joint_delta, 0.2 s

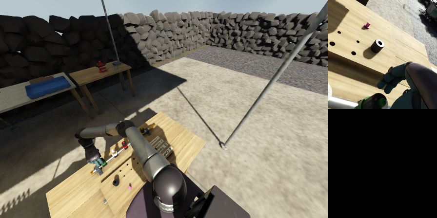R joints 6 93 66 43 133 -98 48, 564 169 74, -1 -2 -100, -97 24 0, 50, tips 15 13 124, 24 78 125, 6 78 125, -10 40 61, -22 40 55. Torso joints 846. Base. Camera 2 94 886, 51 -53 -68, -72 -69 0

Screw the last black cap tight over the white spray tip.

R451483480487442427333498t501502500i500501500m501500500r500500502l501499503 B500500500
